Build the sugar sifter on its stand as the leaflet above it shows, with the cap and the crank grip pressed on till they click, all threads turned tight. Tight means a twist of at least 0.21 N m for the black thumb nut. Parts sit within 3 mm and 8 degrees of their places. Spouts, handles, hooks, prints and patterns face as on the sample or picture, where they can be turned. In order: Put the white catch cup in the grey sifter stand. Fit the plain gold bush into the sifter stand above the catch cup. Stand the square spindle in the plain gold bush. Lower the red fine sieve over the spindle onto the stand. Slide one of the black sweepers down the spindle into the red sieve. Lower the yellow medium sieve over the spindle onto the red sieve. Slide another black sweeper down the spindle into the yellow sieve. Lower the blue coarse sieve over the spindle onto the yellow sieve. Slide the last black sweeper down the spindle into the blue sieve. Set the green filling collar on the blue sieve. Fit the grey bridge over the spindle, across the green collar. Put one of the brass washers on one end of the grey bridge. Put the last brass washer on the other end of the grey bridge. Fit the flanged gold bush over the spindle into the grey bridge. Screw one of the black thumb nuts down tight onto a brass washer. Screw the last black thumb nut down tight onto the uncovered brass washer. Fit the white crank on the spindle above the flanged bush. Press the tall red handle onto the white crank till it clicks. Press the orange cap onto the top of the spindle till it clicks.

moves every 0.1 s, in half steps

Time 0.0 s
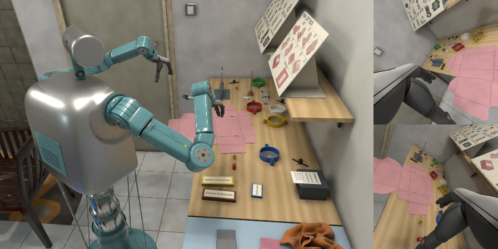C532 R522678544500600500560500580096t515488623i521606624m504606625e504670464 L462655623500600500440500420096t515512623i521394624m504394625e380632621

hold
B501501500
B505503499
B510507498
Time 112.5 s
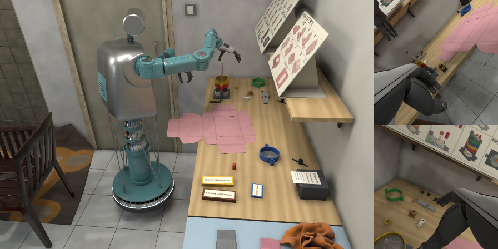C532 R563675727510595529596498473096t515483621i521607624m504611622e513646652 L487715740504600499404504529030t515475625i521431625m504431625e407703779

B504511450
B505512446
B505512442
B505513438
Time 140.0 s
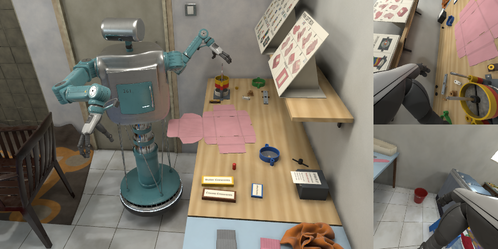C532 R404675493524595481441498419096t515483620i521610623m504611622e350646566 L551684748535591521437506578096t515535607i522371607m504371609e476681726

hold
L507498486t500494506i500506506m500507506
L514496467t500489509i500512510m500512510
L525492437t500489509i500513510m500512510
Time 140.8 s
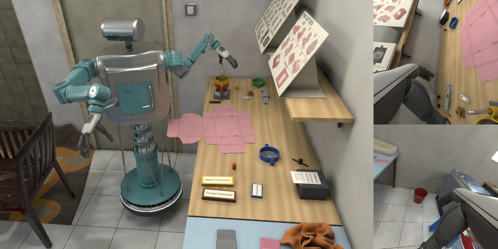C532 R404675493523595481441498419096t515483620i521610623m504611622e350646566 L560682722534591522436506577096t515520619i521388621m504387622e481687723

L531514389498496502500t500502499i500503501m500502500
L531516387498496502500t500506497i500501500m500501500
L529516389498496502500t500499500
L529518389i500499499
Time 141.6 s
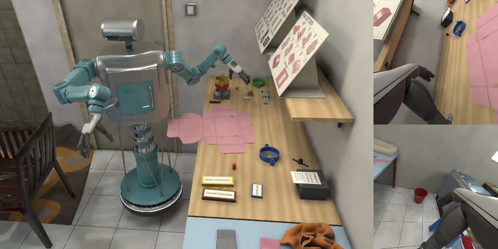C532 R404675493523595481441498419096t515483620i521610623m504611622e350646566 L572691676530593523432504573096t515518619i521388621m504388622e498695712

L521534391498498500500
L521534391498496502500
L521534391
L521534393500496502500
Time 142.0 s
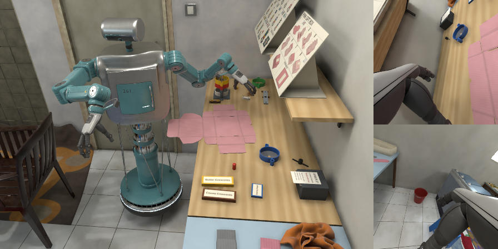C532 R404675493523595481441498419096t515483620i521610623m504611622e350646566 L577699653528593523430504571096t515518619i521388621m504388622e509697704

L521534393
L521534391498498502500
L519534391498498502500
L519534391498496500500
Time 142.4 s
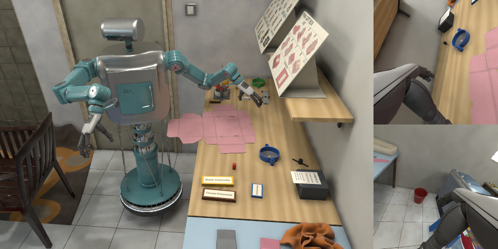C532 R404675493523595481441498419096t515483620i521610623m504611622e350646566 L582706631526594523428503569096t515518619i521388621m504388622e521696693

L521534391498496500500
L521534391498498502500
L521534391498498502500
L519536391498496502500
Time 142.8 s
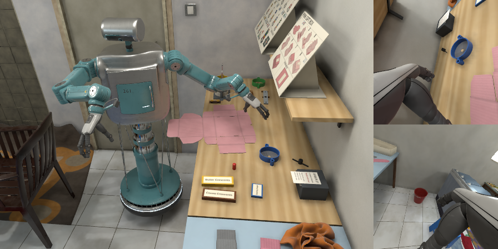C532 R404675493523595481441498419096t515483620i521610623m504611622e350646566 L586713608525594524426503567096t515518619i521388621m504388622e531694678

L521536391
L521536391496498502500
L521536391496498504500
L521536391498496504500
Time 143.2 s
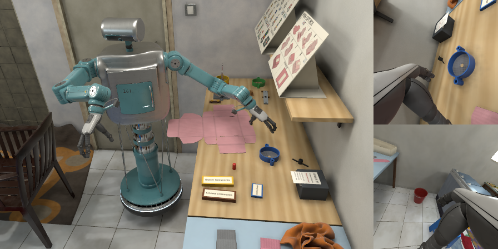C532 R404675493523595481441498419096t515483620i521610623m504611622e350646566 L591720585523594524424502565096t515518619i521388621m504388622e537691659

L519534391498496502500
L517534393496498502500
L517532399
L512524420498500502500
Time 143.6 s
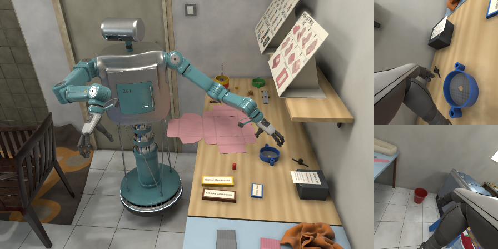C532 R404675493523595481441498419096t515483620i521610623m504611622e350646566 L596727565521595524422502563096t515518619i521388621m504388622e534688636

L504516446
L499510474
hold
hold
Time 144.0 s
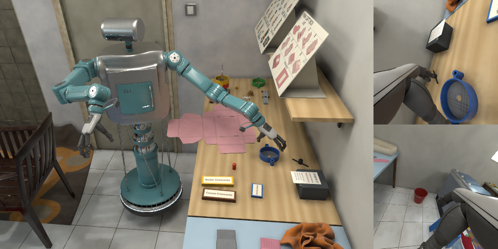C532 R404675493523595481441498419096t515483620i521610623m504611622e350646566 L596728560521595524422501563096t515518619i521388621m504388622e532686627

L498500498
hold
L500510498
L500528498
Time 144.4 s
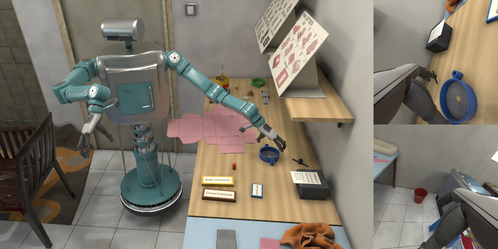C532 R404675493524595481441498419096t515483620i521610623m504611622e350646566 L596730560521595523422502563096t515518619i521388621m504388622e532686627

L498542498498498500500
L498550498
L498548500
L500538500
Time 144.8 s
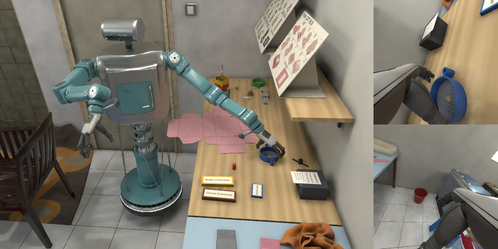C532 R404675493523595481441498419096t515483620i521610623m504611622e350646566 L596739559521595523422502562096t515518619i521388621m504388622e529688626

L500524500
hold
hold
hold
Lt500496503i500506504m500504503
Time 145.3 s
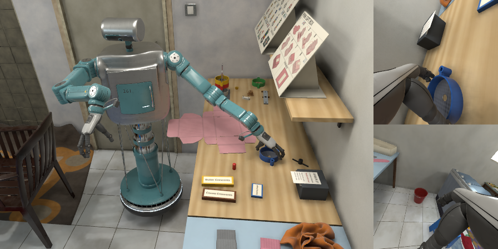C532 R404675493524595481441498419096t515483620i521610623m504611622e350646566 L596741559521595523422502562096t515518619i521388621m504388622e529688625

L500500500
Lt500495503i500505503m500505503
Lt500493502i500503501m500506501
Lt500494502i500503501m500506500
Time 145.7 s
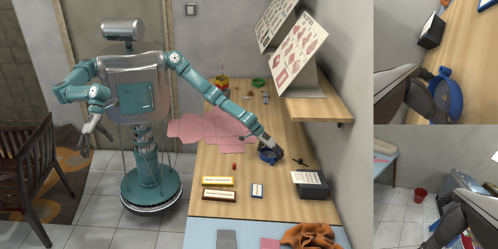C532 R404675493524595481441498419096t515483620i521610623m504611622e350646566 L596741559521595523422502562096t515513623i521395624m504394625e529688625

Lt500499500m500505500
Lt500502499i500497499m500501500
Lt500496501i499500500m500502501
Lt500488503i499505501m500504501
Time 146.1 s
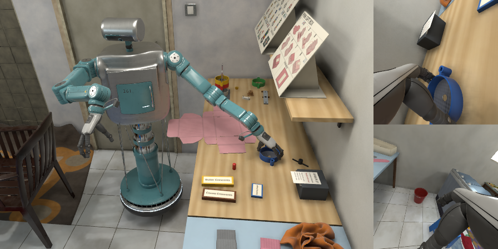C532 R404675493524595481441498419096t515483620i521610623m504611622e350646566 L596741559521595523422502562096t515511623i521395624m504397625e529688625

Lt500484504i500509503m500506501
Li500507502m500507500
Lt500482504i500512504m500513500
hold
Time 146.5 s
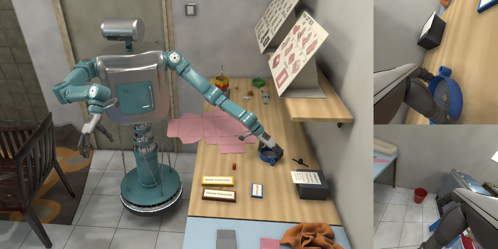C532 R404675493524595481441498419096t515483620i521610623m504611622e350646566 L596741559521595523422502562096t515511624i521397625m504398625e529688625

Lm500512500
Lt501480504m500511500
L500500500
L500486502
L500468510
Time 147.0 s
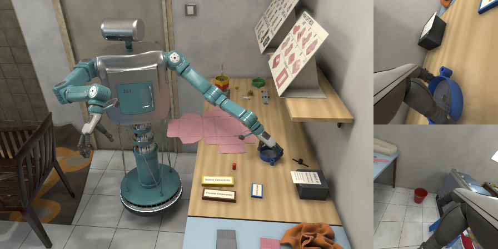C532 R404675493523595481441498419096t515483620i521610623m504611622e350646566 L596739560520595523422502562096t515511624i521397625m504399625e529688626

L494452534
L487444559500502500500
L482450585
L477458601
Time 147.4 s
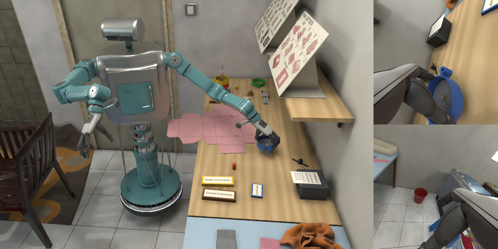C532 R404675493524595481441498419096t515483620i521610623m504611622e350646566 L593729573521595522422503563096t515511624i521397625m504399625e534691641

L473464609
L473464611500502502500
L475464611
L475462611
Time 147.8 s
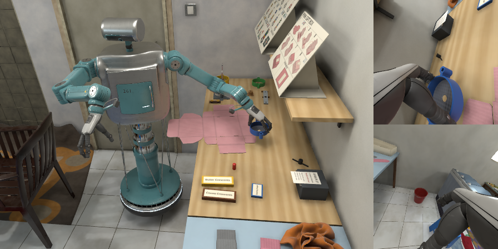C532 R404675493524595481441498419096t515483620i521610623m504611622e350646566 L587721596521595521423503564096t515511624i521397625m504399625e536691666

L475464611502500500500
L475464613
L477464613
L477464613502500502500
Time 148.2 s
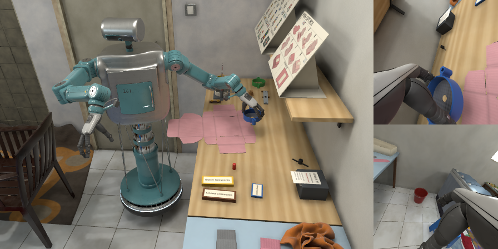C532 R404675493524595481441498419096t515483620i521610623m504611622e350646566 L581714619522595521424503564096t515511624i521397625m504399625e528694685

L477464613i499510503
L475464613502500500500
L475466613502500500500
L475466613
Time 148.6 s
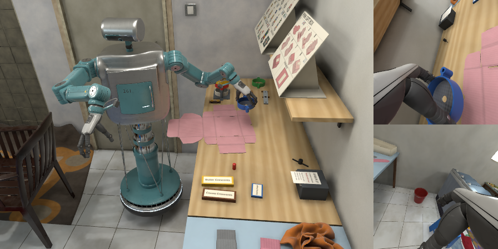C532 R404675493524595481441498419096t515483620i521610623m504611622e350646566 L576706642522595521424503565096t515511623i521397625m503399625e516696699

L477466613500502500500
L477464613i499510502m502509500
L475464613
L475464611502500502500
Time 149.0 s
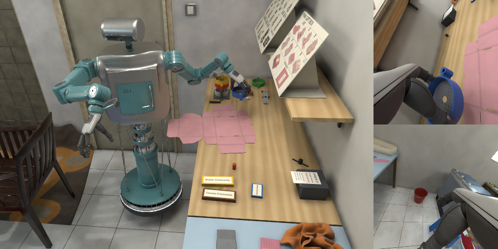C532 R404675493524595481441498419096t515483620i521610623m504611622e350646566 L570699665522595521425503566096t515512623i521398625m504400625e502695710

L475466611
L475466611
L475464611500500500500
L477464611500502500500
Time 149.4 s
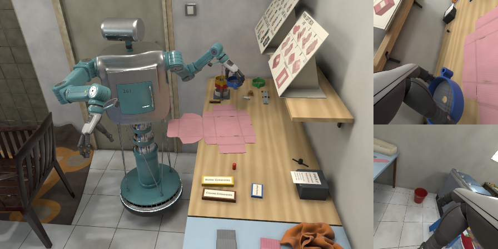C532 R404675493524595481441498419096t515483620i521610623m504611622e350646566 L564691688522595521425503567096t515512623i521398625m504400625e490691718

L477464611
L479464609
L479464609
L479464609e473470521
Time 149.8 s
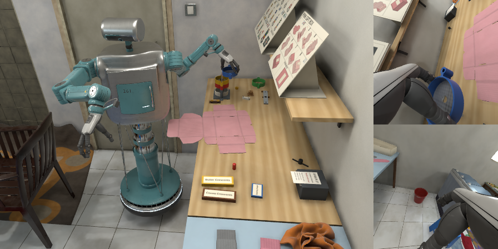C532 R404675493524595481441498419096t515483620i521610623m504611622e350646566 L560684711522595520426503567096t515512623i521398625m504400625e481684724

L479466611502500500500e481468519
L479468611t501479504i498508502e485464519
L477474611502502500500e485460519
L475484609500504500500e487466515
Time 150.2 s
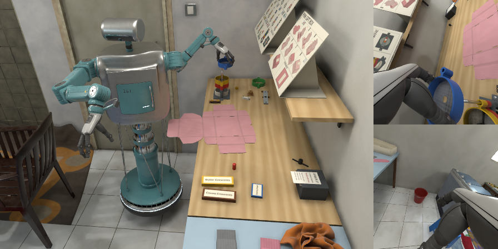C532 R404675493524595481441498419096t515483620i521610623m504611622e350646566 L555678734522595520427503568096t515512623i521398625m504400625e477677728

L478504595500504500500
L483522573
L492528542502502500500
L497526518
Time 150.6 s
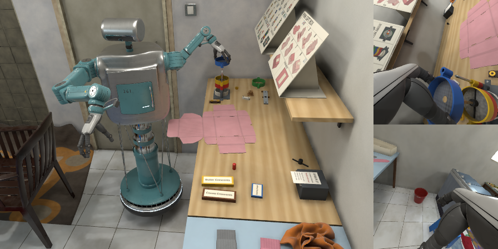C532 R404675493524595481441498419096t515483620i521610623m504611622e350646566 L552682748523595519429503570096t515512623i520398625m504400625e475675729

L500516504
hold
L500502498
hold
